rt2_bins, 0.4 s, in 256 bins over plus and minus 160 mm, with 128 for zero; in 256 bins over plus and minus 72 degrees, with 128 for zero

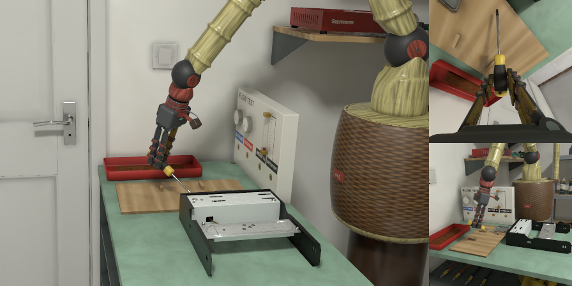R 701 -181 124, 20 -26 -95, 74 67 -3, 32. Camera 976 1344 620, -27 -92 -27, -96 26 5

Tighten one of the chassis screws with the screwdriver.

0 90 130 151 106 112 100 198
